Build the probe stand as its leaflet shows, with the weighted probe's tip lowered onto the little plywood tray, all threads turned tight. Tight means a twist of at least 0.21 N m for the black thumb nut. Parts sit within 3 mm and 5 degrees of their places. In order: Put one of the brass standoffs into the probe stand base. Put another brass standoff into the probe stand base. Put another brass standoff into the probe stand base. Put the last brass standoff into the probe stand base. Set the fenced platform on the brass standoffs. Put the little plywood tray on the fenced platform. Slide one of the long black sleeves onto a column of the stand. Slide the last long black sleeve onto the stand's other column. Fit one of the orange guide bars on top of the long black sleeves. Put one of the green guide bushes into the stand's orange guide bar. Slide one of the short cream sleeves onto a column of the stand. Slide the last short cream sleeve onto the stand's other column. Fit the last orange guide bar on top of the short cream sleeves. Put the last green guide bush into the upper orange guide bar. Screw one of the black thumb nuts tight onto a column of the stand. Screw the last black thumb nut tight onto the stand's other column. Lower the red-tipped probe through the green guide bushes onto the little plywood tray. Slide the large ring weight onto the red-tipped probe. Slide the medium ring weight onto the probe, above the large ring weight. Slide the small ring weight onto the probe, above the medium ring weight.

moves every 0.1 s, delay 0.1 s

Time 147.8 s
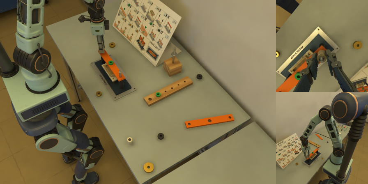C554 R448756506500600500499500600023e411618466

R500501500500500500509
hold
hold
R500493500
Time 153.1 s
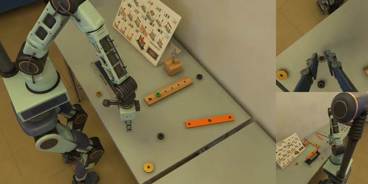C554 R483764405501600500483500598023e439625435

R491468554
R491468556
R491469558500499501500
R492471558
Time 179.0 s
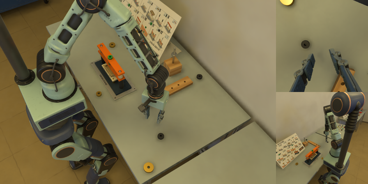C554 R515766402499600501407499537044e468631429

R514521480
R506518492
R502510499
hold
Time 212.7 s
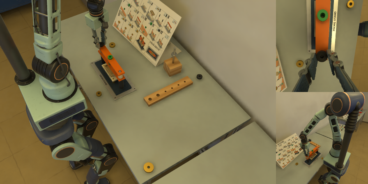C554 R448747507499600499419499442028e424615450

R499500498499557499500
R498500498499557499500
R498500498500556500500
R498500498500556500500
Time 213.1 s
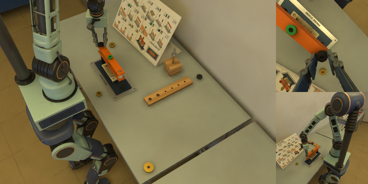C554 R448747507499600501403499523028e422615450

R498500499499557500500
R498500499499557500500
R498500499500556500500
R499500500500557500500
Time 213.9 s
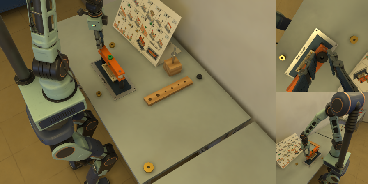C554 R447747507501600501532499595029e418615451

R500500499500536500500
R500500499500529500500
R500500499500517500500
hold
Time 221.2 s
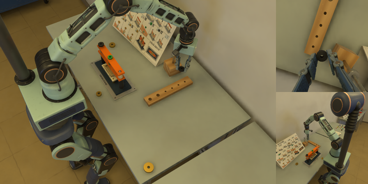C554 R543759477502600501403501526029e474641452

R448481491500462502500
R450482492499462501500e467470485
R450482492499461501500
R449482493499462502500
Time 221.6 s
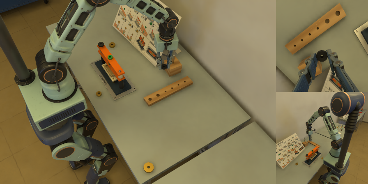C554 R521751473502600500405502468029e458626444

R448482492500462502500
R446483492500462502500
R444483491500463501500
R442484491499466501500
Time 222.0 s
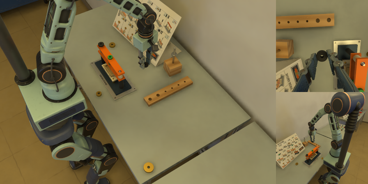C554 R497744470501600501438501422029e439616436

R441485491499470501500
R445489492500479502500
R453494493500488502500
R466503496
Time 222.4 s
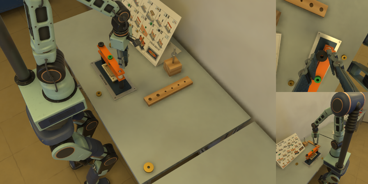C554 R474739466502600500466501406029e416612431

R480511498
R493511499
R498505500500500501500
hold
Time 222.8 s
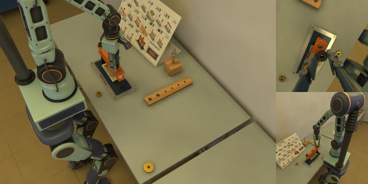C554 R468743465500600500467500405029e416611431

hold
hold
hold
R506500498
R510500496
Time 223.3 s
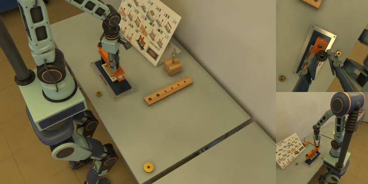C554 R469742465500600500468500405029e416612431

R511501496
R508502497
R505503498
R503504499
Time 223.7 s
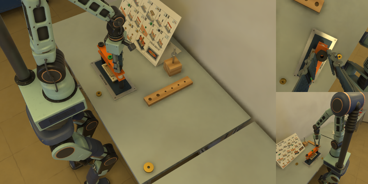C554 R473743463500600500468500405029e419612431

R501506500
R500508500
R499506500
hold
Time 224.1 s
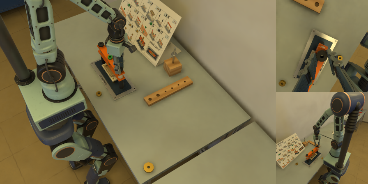C554 R473745463500600500467500405029e422612432

hold
R500502500500524500500
R500502500500548500500
R500502500500557500500
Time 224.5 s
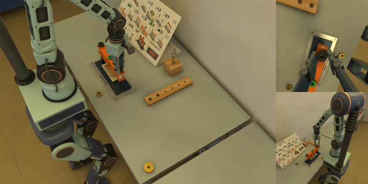C554 R473746463500600500437500422029e422612432

R499502500500557500500
R499502500500558499500
R499502500500558499500
R499502500500557500500
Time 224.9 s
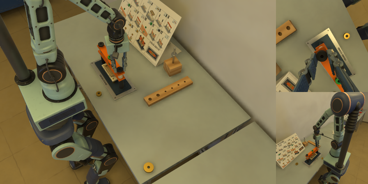C554 R473746463501600500400501497029e421612432

R499502500500558500500
R499502500500558500500
R499502500500558500500
R498502500500558500500
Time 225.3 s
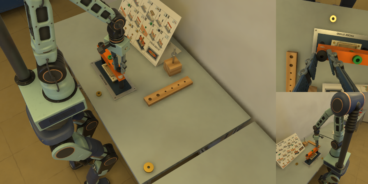C554 R474746463501600500433501574029e421612432

R498502500500559500500
R498502500500558500500
R498502500500557500500
R498502500500558500500
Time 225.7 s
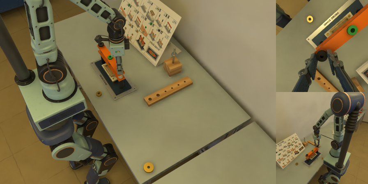C554 R474746463501600500513500599029e421612432

R498502500500558500500
R498502501500558501500
R498502501500557501500
R498502501500558500500
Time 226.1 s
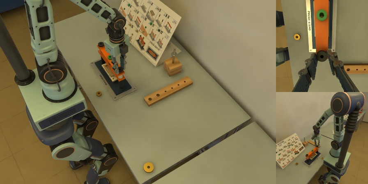C554 R474746463501600500584500554029e422612432

R498502501500558500500
R499502501500558500500
R499502501500558500500
R499502501500558500500
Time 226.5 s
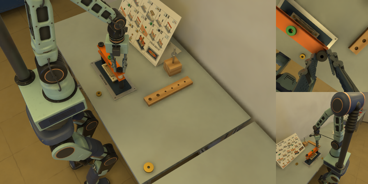C554 R473746463500600500598500482029e422612433

R499502501500554500500
R499502501500534500500
R499502501500513500500
hold
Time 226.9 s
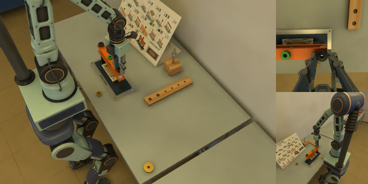C554 R473746463500600500569500428029e422612433

hold
R500500500
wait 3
R500501501500475500510
R499502501500450500509
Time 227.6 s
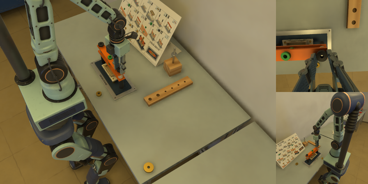C554 R473746463500600500569500427029e422612433

R499502501500441500500
R500501500500441500500
R500500499501441500500
R500500499501440500500
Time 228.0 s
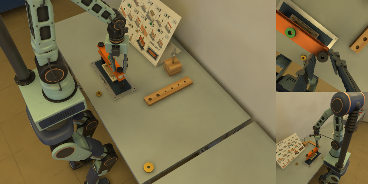C554 R473746463500600500599500510038e422612433

R500500500500441500500
R500500501500441500500
R500500500500441500500
R500500500500442500500
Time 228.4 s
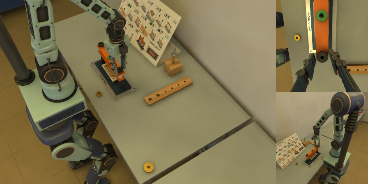C554 R473746463500600500554500584038e422612432

R500500500500441500500
R500500500500442500500
R500500500500441500500
R500500500500441500500
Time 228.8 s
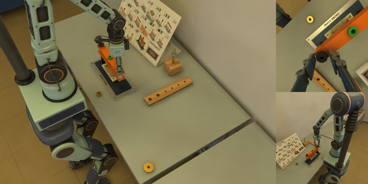C554 R473746463501600500469500595038e422612432

R500500500500440500500
R500500500500441500500
R500500500500442500500
R500500500500441500500
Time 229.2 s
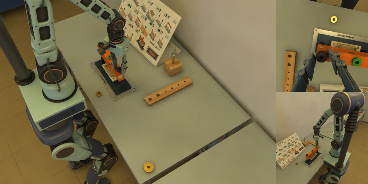C554 R473746463501600500407500536038e422612432

R500500500500440500500
R500500500500441500500
R500500500500442500500
R500500500500440500500
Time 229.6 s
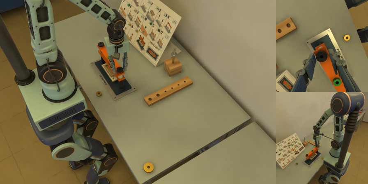C554 R473746463500600500409501460038e422612432

R500500500500440500500
R500500500500442500500
R500500500500442500500
R500500500500445500480
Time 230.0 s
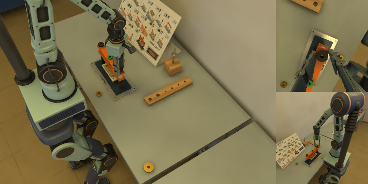C554 R473746463500600500485500401038e422612432

R500500500500466500500
R500500499500489500500
hold
hold
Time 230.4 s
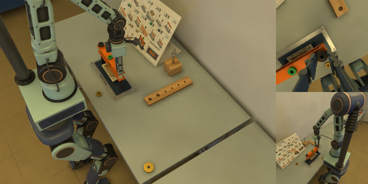C554 R473746463500600500527500404029e422612432

hold
R500500501501504500500
R500500501500523500500
R500500501500543500500
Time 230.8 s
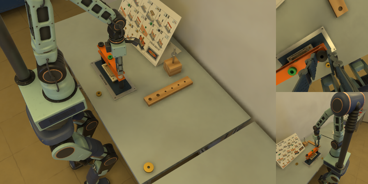C554 R473746463500600500520500402028e422612432

R500500500501553500500
R500500500500554500500
R500500500500555500500
R500500500500555500500
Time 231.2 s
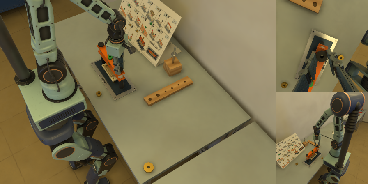C554 R473746463500600500445500416028e422612432

R500500500500555500500
R499500500500555500500
R499500500500555500500
R499500500499554500500
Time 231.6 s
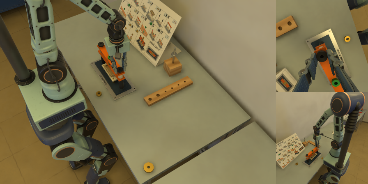C554 R473746463500600501403501474028e422612432

R499500500499555500500
R499500499500555500500
R499500499500554500500
R498500500500554500500
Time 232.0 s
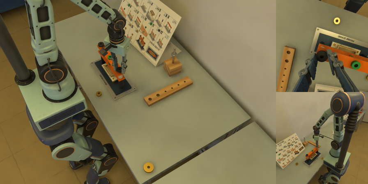C554 R474746463501600500421500562028e422612433

R498500500500554500500
R498500500500555500500
R498500500500554500500
R498500500500554500500
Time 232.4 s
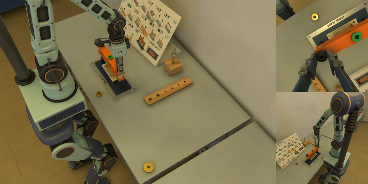C554 R474746463501600500493500600028e422612433

R498500500500555501500
R498500500500555501500
R498500501500554500500
R498500501500555500500
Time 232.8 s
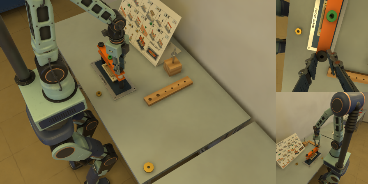C554 R474746463501600500568499573028e422612433

R498500501500555501500
R498500501500555501500
R499500501500555500500
R499500501500554501500
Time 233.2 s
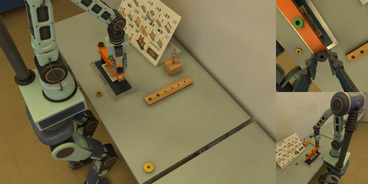C554 R473747463501600500600499500028e422612433

R499500501500555501500
R499500501500550500500
R499500501500532500500
R499500501500512500500
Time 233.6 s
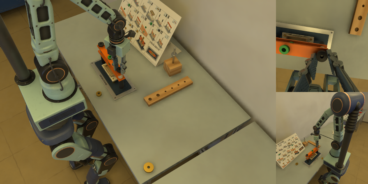C554 R473747463500600500572500431028e422612433

hold
hold
R500500501500475500510
R500500501500450500500
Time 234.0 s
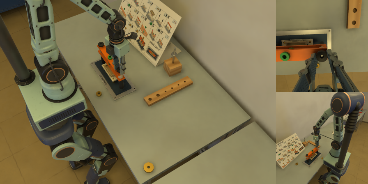C554 R473747463500600500572500431029e422612433

R500500501500441500500
R500500500500441501500
R500500500500441501500
R500500500500440500500
